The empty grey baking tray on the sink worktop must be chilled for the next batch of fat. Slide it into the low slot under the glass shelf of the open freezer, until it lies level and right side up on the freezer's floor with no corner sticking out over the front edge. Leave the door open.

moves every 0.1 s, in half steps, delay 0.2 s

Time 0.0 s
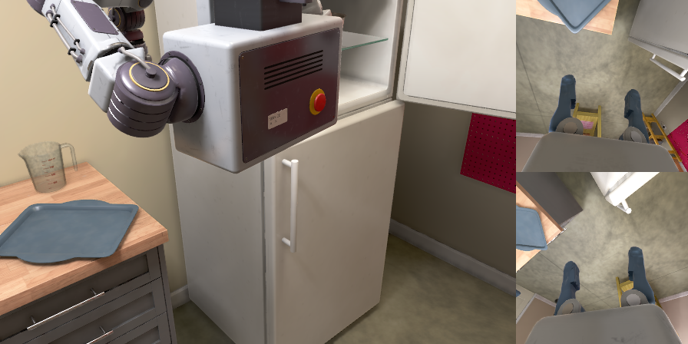C527 R496565560498600501594501533072e505487501 L428578511500600502582499557072e415513457

hold
B500500504
B499499514
B498497528
B498496542
B498495555
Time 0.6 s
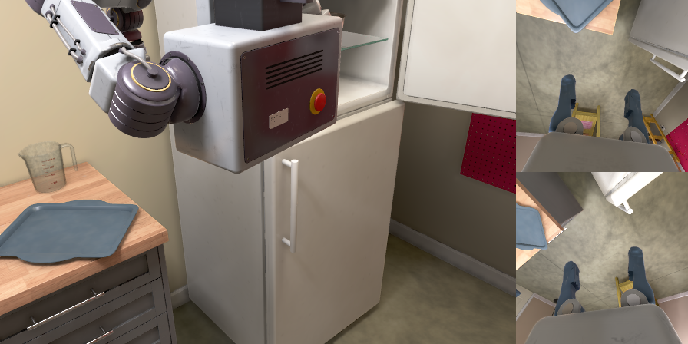C527 R493565560498600501593501536072e504487501 L426578509500600502580499560072e416513454

B497494565
B496493573
B496493578
B496493579
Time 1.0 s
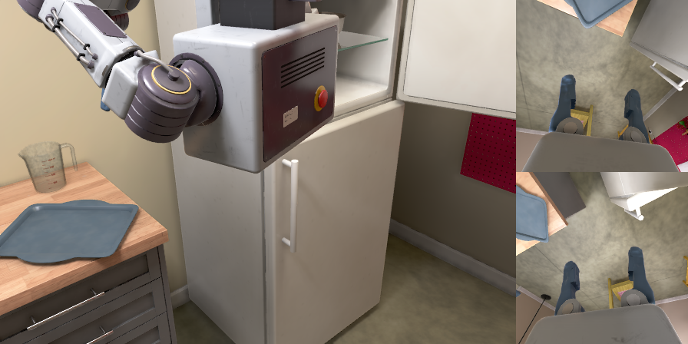C527 R477565558498600500585501552072e498487503 L420578496500600502568499573072e419513440

B497492578
B497493574
B497494567
B497495557
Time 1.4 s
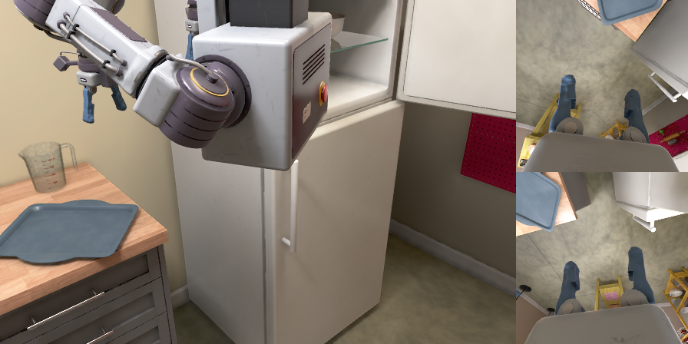C527 R457565552498600500572501570072e490487503 L415578479499600502550499587072e427513425

B498495546
B498497533
B499499518
hold
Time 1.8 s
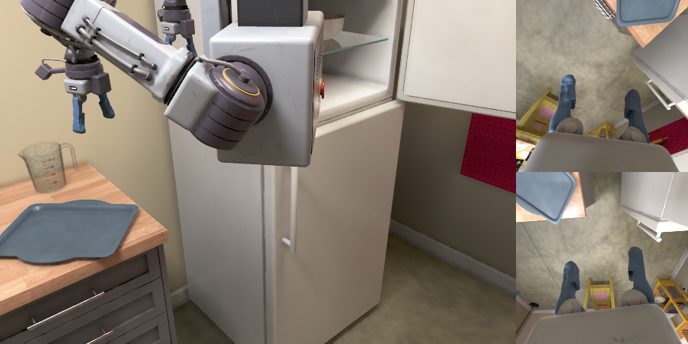C527 R446565546498600500561501579072e486487502 L415578468499600502537499593072e434513416

hold
hold
hold
hold
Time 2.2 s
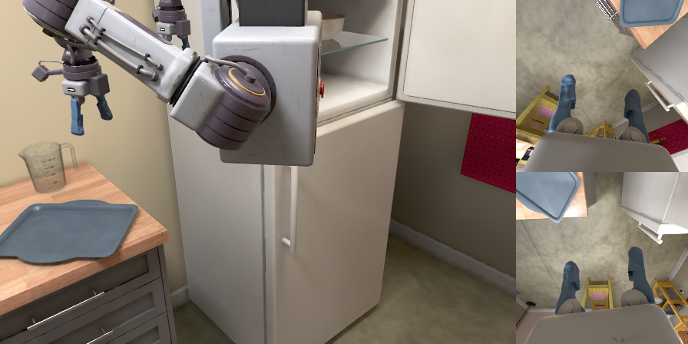C527 R445565546498600500561501580072e485487501 L415578467499600502537499593072e434513415

R496510498500502502460
R487522495498506502460
R474548489497514506460
R462570483495522511500
R451594478494528515460
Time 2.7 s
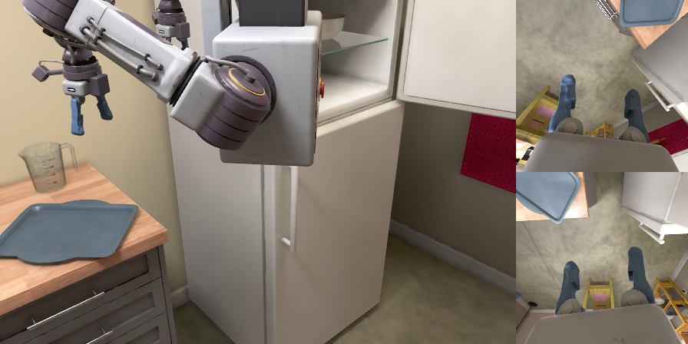C527 R443568545497600499563503578066e483488503 L415578467499600502537499593072e434513415

R442608473492532517460
R438616473492534517460
R436620472492536519460
R436620472492536519500
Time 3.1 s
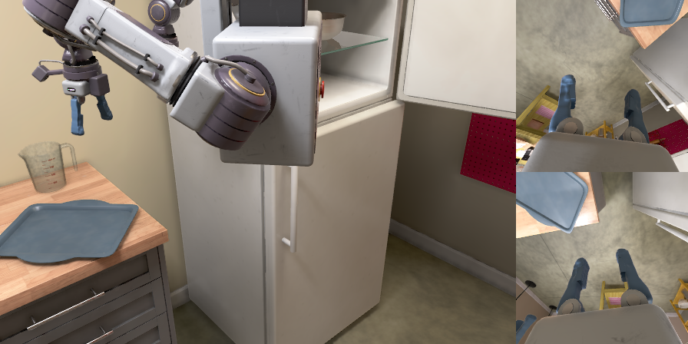C527 R434585541489599496575511565032e473492508 L415578467499600502537499593072e434513415

R436620472491536521500
R436620472490536519500
R436620472490538519500e420586520
R436620472492538519500
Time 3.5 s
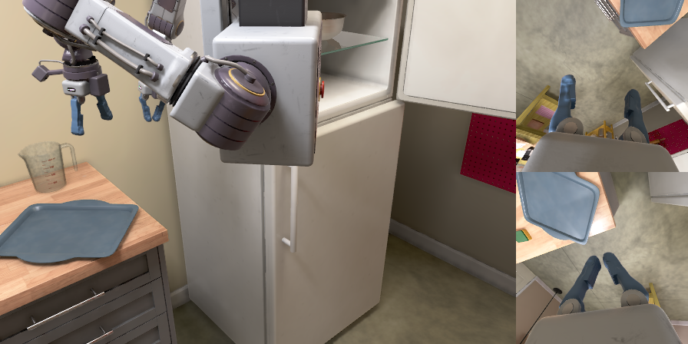C527 R423606536478597495585522548000e458502515 L415578467499600502537499593072e434513415

R436620472492536521500
R436620472492536521500
R436620472492536519500
R436620472492536519500
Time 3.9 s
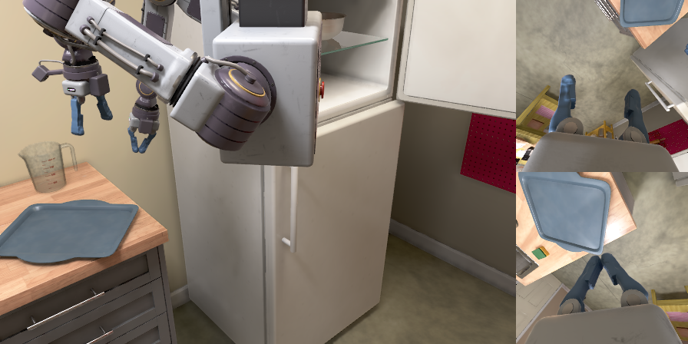C527 R413626532467594496590533527000e446518517 L415578467499600502537499593072e434513415

R436618474492536519500
R443608475492534519500
R449596478492530517500
R462570485495524513500
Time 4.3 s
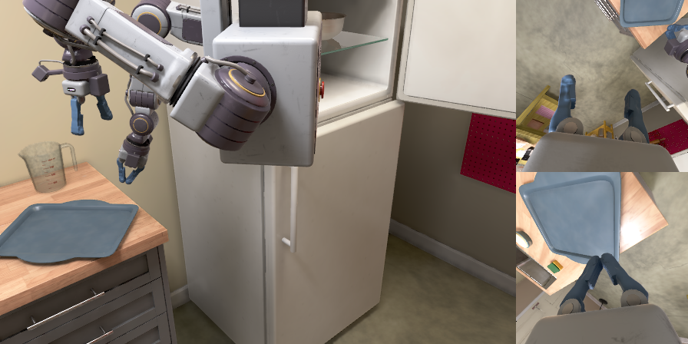C527 R402646527457590500590543507000e439538518 L415578467499600502537499593072e434513415

R474548489497516508500
R485524494
R492512497
R496504500500502502500
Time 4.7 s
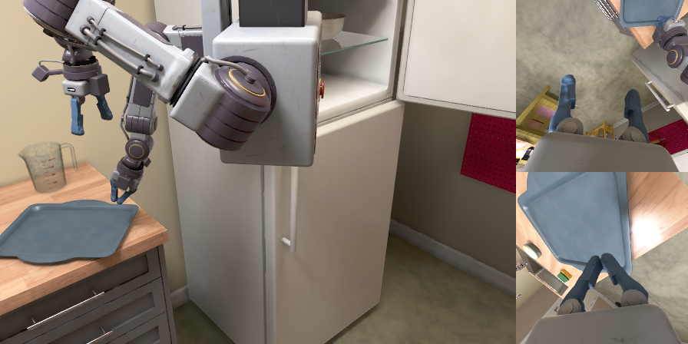C527 R397656525452588502588548496000e439549518 L415578467499600502537499593072e434513415

hold
hold
hold
R496508498
R490520499
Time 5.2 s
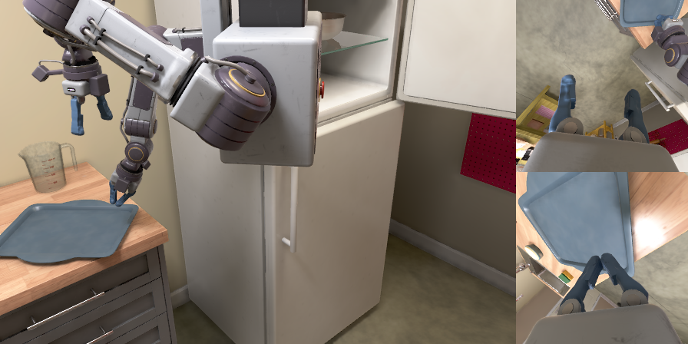C527 R396657525452588503587548495000e439550518 L415578467499600502537499593072e434513415

R476540501
R466558502
R462572503
R464578500
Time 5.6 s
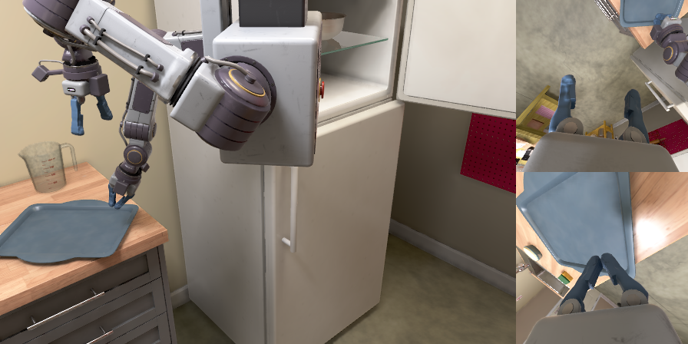C527 R394661525452588503587548495000e439556519 L415578467499600502537499593072e434513415

R476572501
R488562501
R506544501
R520530500
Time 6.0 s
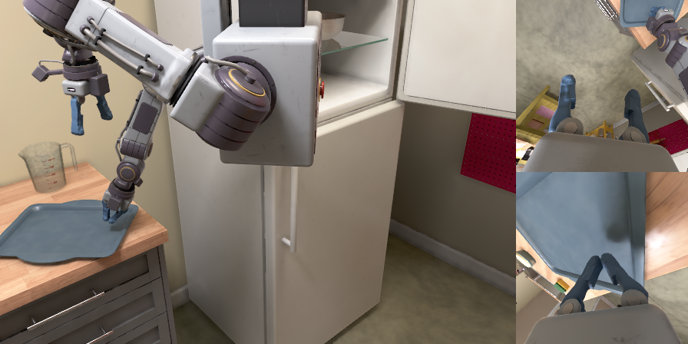C527 R388674525452588503588548495000e443572520 L415578467499600502537499593072e434513415

R538516497
R552508498e493482491
R564502496
R570502495
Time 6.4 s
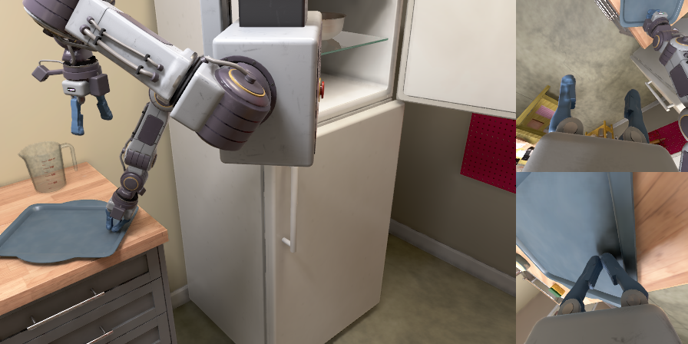C527 R392679525452588503587548495000e444574519 L415578467499600502537499593072e434513415

R572504497
R572504497
R572504495
R572502495
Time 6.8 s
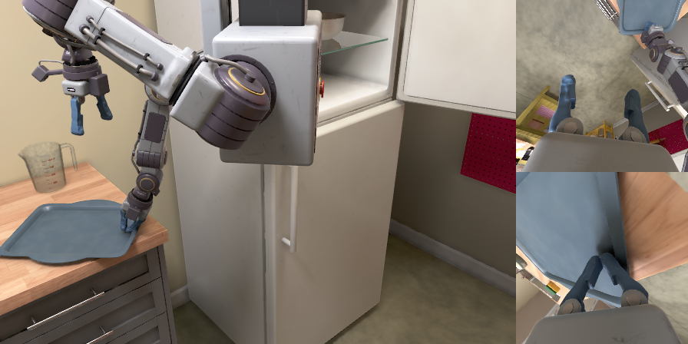C527 R403678525451587503587549495000e442570518 L415578467499600502537499593072e434513415

R572502495
R572502495
R572502495
R572504495e501506494
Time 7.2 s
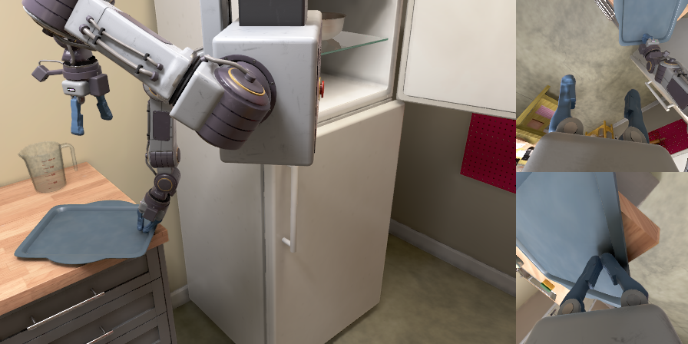C527 R415678524452587503587549495000e442568518 L415578467499600502537499593072e434513415

R566504496
R560504497
R544504499
R530502498
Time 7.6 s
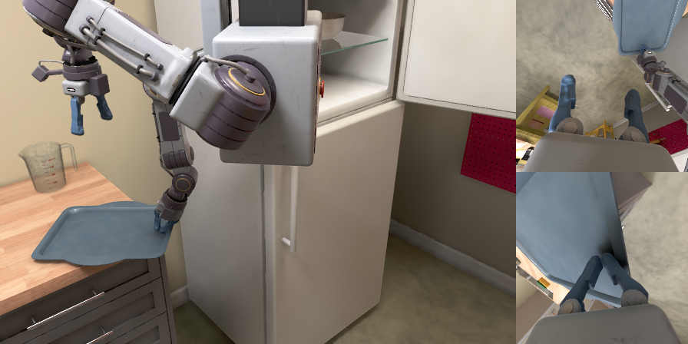C527 R427679523452587503587549495000e442569518 L415578467499600502537499593072e434513415

R516502500
R508502499
hold
hold
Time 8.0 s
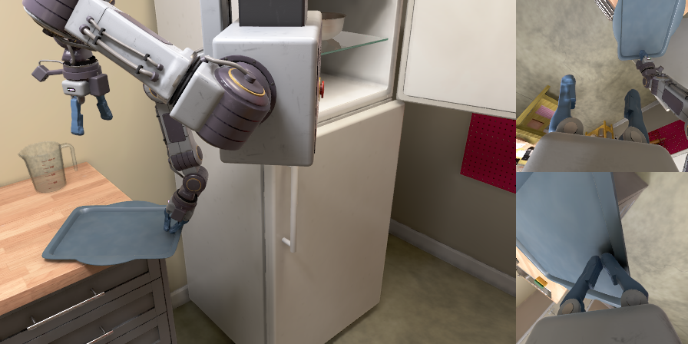C527 R432679523452587503587549495000e442570518 L415578467499600502537499593072e434513415

R502496500500500504500
R502488502499498508500
R504476502500498518500
R506468501501496526500
R518468500500496536500
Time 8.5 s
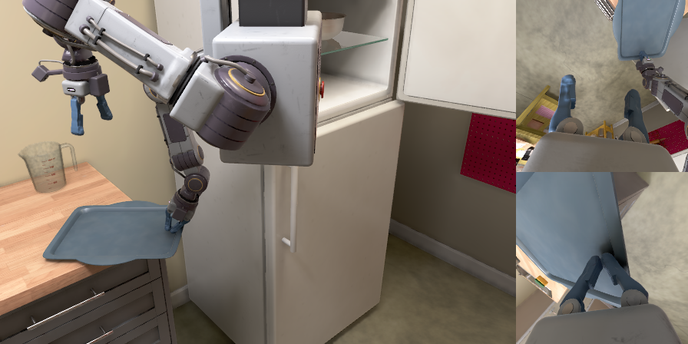C527 R432678523449586502586551496000e442569518 L415578467499600502537499593072e434513415

R532474498501498542500
R542482499502498546500
R548490498502500548540
R546500498502500548540
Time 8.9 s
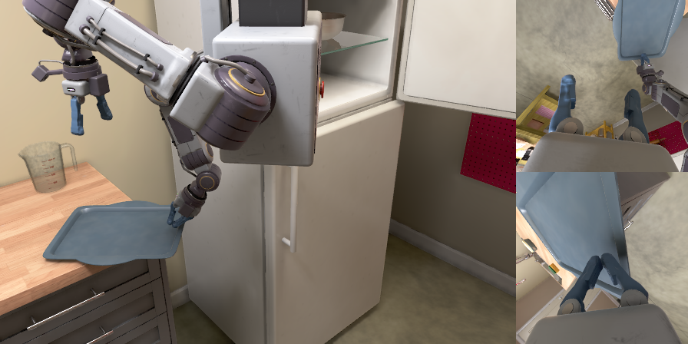C527 R436672523433574502574567497000e444575517 L415578467499600502537499593072e434513415

R542508499502500550540
R532518500502500550540
R524524499500500548539
R518530500500500548500
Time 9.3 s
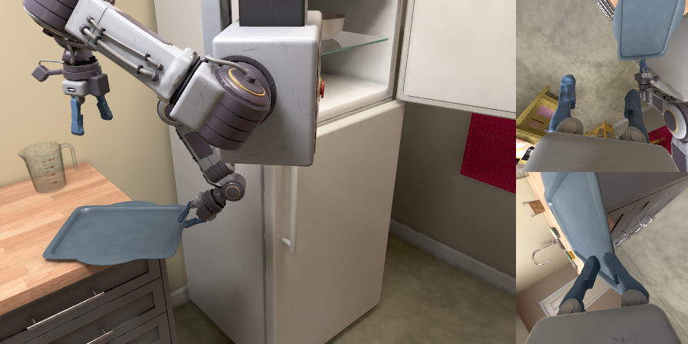C527 R443672523415553503553585498015e452589517 L415578467499600502537499593072e434513415

R514532498502500546500
R512532499501500542500
R510528499503500538500
R506522499501500528500
